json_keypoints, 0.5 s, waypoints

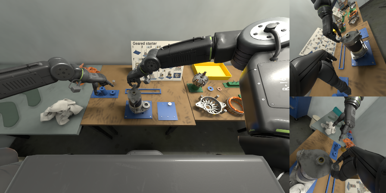R 479 59 206, 1 -1 -100, 27 96 -1, 12, tips 13 22 104, 13 55 105, 5 37 54, -8 33 50, -18 33 45. L 447 218 216, 0 0 -100, -57 82 1, 59, tips 13 9 104, 13 -87 104, 5 -37 62, -8 -34 55, -18 -33 50. Base. Head 0 56. Camera 124 1 628, 56 0 -83, 0 -100 0
{"right": {"points": [478.7, 60.7, 326.4, 475.2, 43.9, 206.6, 483.5, 74.3, 206.2], "thumb": [12.6, 21.5, 104.4], "index": [13.2, 54.8, 105.1], "middle": [5.4, 36.5, 54.0], "ring": [-8.2, 33.2, 49.5], "little": [-17.7, 32.7, 44.8]}, "left": {"points": [447.1, 217.8, 335.8, 424.5, 250.7, 216.0, 469.2, 186.1, 215.7], "thumb": [12.8, 9.1, 103.7], "index": [12.8, -87.3, 104.4], "middle": [5.5, -36.9, 62.0], "ring": [-8.5, -34.3, 54.9], "little": [-18.0, -32.7, 49.9]}, "base": [0.0, 0.0, 0.000], "head": [0.000, 0.978]}

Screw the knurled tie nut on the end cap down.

{"right": {"points": [480.4, 59.3, 326.3, 470.6, 54.3, 206.4, 488.9, 62.4, 206.2], "thumb": [13.8, 33.5, 101.1], "index": [14.6, 43.6, 101.8], "middle": [5.4, 37.0, 53.4], "ring": [-8.2, 33.8, 48.5], "little": [-17.7, 33.7, 43.9]}, "left": {"points": [447.6, 218.2, 335.6, 425.1, 250.9, 215.8, 469.6, 186.6, 215.4], "thumb": [12.8, 9.0, 104.1], "index": [12.8, -87.6, 104.4], "middle": [5.5, -36.1, 61.4], "ring": [-8.5, -34.3, 55.1], "little": [-17.9, -32.7, 49.5]}, "base": [0.1, 0.1, 0.000], "head": [0.001, 0.976]}
